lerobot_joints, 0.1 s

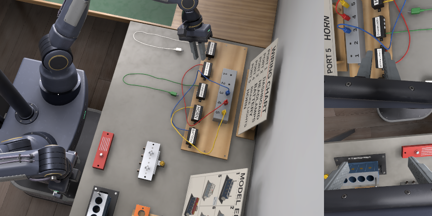R joints -28 -15 -9 115 -21 87 21, 271 -238 172, 0 0 -100, 0 100 0, 110. L joints 32 27 25 74 0 62 60, 574 304 126, 34 -44 -83, -88 15 -44, 20. Torso joints 329. Base. Camera 604 -426 1420, -8 36 -93, 97 23 0
{"right_j1.pos": -27.5, "right_j2.pos": -15.4, "right_j3.pos": -9.0, "right_j4.pos": 115.2, "right_j5.pos": -21.3, "right_j6.pos": 87.2, "right_j7.pos": 21.4, "right_grip.pos": 100, "left_j1.pos": 31.7, "left_j2.pos": 27.4, "left_j3.pos": 24.7, "left_j4.pos": 74.4, "left_j5.pos": 0.1, "left_j6.pos": 62.1, "left_j7.pos": 60.3, "left_grip.pos": 18, "t1.pos": 328.8, "forward.pos": 0.0, "left.pos": 0.0, "turn_left.pos": 0.0}

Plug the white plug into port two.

{"right_j1.pos": -27.5, "right_j2.pos": -15.4, "right_j3.pos": -9.0, "right_j4.pos": 115.2, "right_j5.pos": -21.4, "right_j6.pos": 87.1, "right_j7.pos": 21.4, "right_grip.pos": 100, "left_j1.pos": 35.2, "left_j2.pos": 19.3, "left_j3.pos": 25.6, "left_j4.pos": 84.4, "left_j5.pos": -5.6, "left_j6.pos": 58.3, "left_j7.pos": 44.1, "left_grip.pos": 18, "t1.pos": 328.8, "forward.pos": 0.0, "left.pos": 0.0, "turn_left.pos": 0.0}
